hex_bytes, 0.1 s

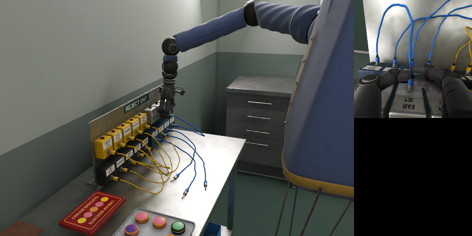R -60 526 1456, -8 100 3, -34 0 -94, 1, tips 0 -15 159, 15 6 160, -15 11 160. Base. Camera 689, -1 35 94, 100 2 0

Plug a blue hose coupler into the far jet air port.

7D97FF802800800800FFF800800800800800800800800800800800800
